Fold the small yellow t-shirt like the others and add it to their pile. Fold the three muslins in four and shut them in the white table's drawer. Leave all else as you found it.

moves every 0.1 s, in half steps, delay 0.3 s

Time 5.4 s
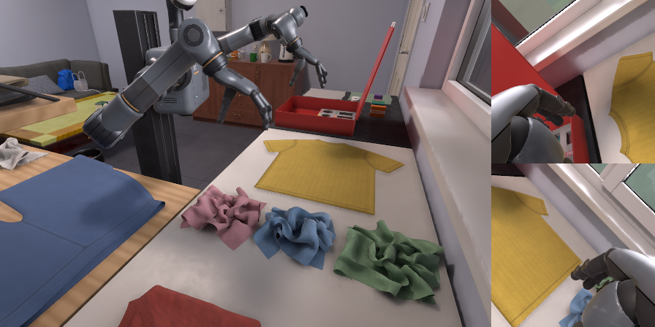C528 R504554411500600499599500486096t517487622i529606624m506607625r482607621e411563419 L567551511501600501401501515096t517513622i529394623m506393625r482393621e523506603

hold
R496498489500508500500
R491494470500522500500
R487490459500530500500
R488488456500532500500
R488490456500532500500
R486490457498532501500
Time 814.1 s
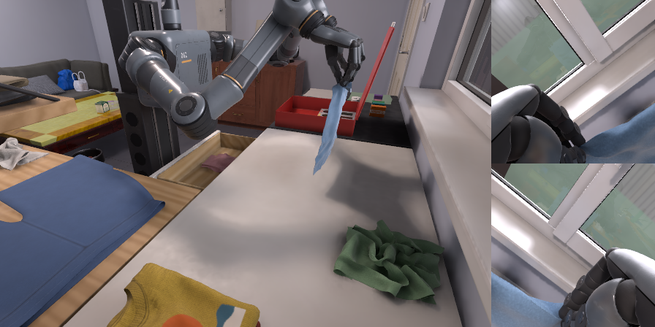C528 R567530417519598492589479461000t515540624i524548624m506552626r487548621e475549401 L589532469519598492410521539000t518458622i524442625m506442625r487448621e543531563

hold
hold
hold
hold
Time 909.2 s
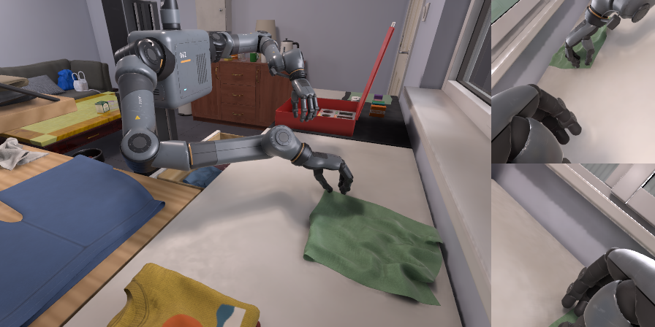C528 R569602407537593495592463489016t517531623i525563625m506563625r486563621e440572399 L559578491502600495464505593041t517482624i526424625m506424625r485424621e526521603

R486512539500496500500
R485512537501496502500
R483512538501496502500t501491502
R483512538501496502500
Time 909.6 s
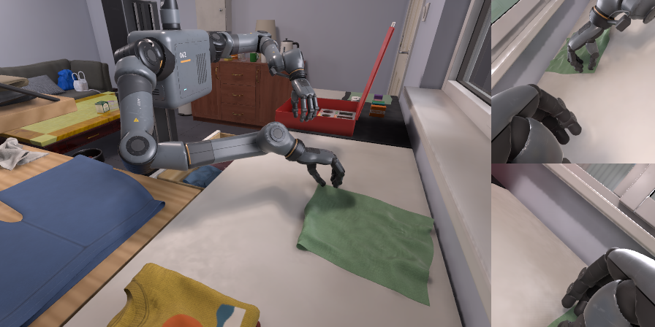C528 R567602415538592496592462492014t517532624i525563625m506563625r486563621e438574401 L559578491502600495464505593041t517482624i526424625m506424625r485424621e526521603

R484512540501494502500
R484514540t501490501
R483514538501496502500t501490501
R483512538501496502500
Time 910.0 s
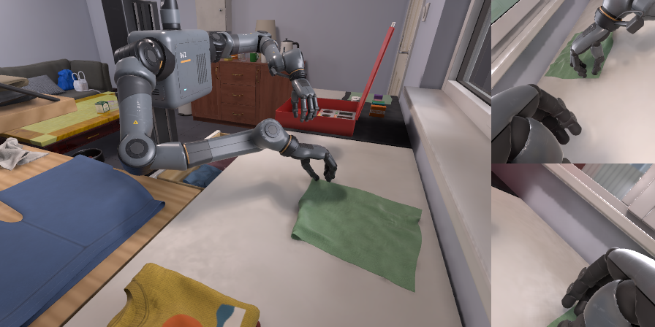C528 R563602423538593497592462495014t517532624i525563625m506563625r486563621e436576402 L559578491502600495464505593041t517482624i526424625m506424625r485424621e526521603

R485512537500496500500t501489502
R483512538501496502500
R483512538501496502500
R483512538501496502500
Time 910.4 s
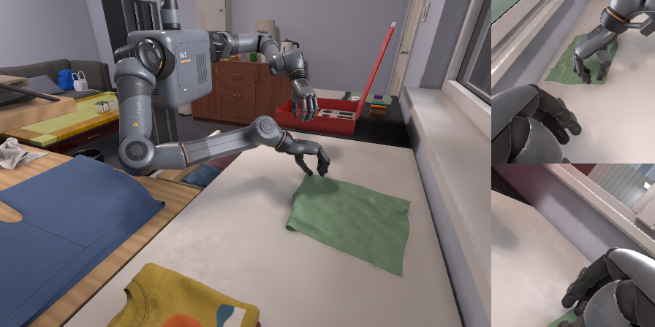C528 R560602431538593498593462498015t517531623i525563625m506563625r486563621e435578404 L559578491502600495464505593041t517482624i526424625m506424625r485424621e526521603

R484512540501496502500t501490502
R484512540501496502500
R483512538501496502500t501490502
R485512537500496500500t501490502
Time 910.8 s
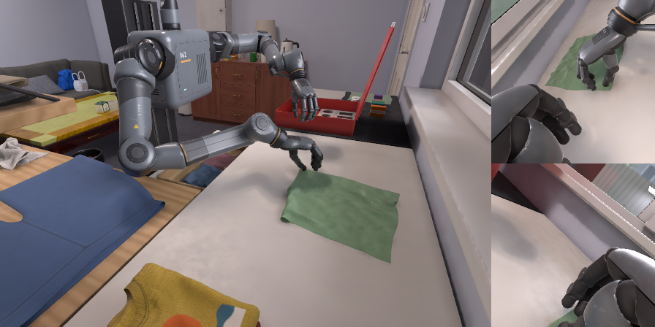C528 R557602439538593500593462501015t517531623i525563625m506563625r486563621e434580406 L559578491502600495464505593041t517482624i526424625m506424625r485424621e526521603

R488512531
R493514516501498502500
R496514505
hold
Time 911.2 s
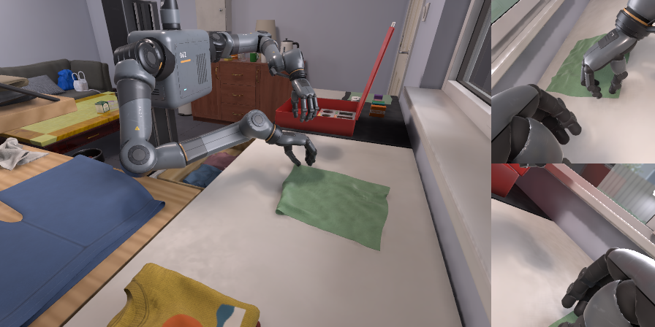C528 R554602447538592500592462504016t517530624i525563625m506563625r486563621e433582408 L559578491502600495464505593041t517482624i526424625m506424625r485424621e526521603

hold
L520506483500488500500i500499500r500499500
L540512466500474500500t500501500m500499500
L547516458503470501500r500499500
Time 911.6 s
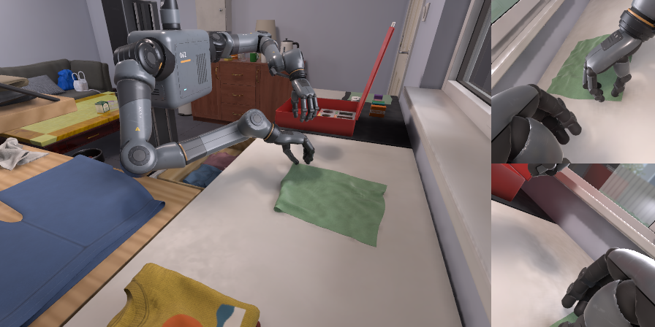C528 R554602448538593501592462505016t516531624i525563625m506563625r486563621e433582408 L559578491502600495464505593041t517482624i526424625m506424625r485424621e526521603

L547516458503470501500t500501500i500499500m500499500r500499500
L548514459500470500500
L546514460500470500500t500501500m500499500r500499500
L546516460502470499500
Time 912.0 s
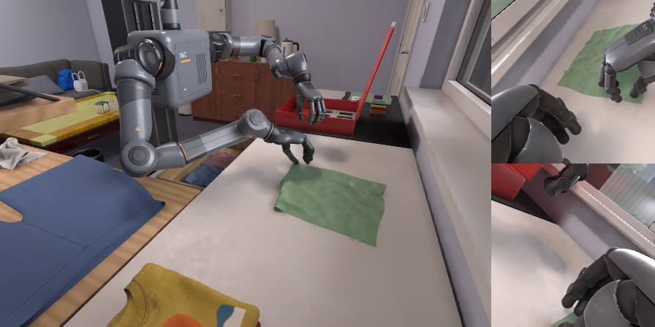C528 R554602449538593501593462505016t517531624i525563625m506563625r486563621e433582408 L567580484502600496448504585043t517483624i526424625m506423625r485424621e532528593

L548516459502470499500t500501500i500499500m500499500r500499500e523520442
Rt502491502 L548516459500470500500e520516441
Rt502491501 L543512463500472500500
L526510477500482500500
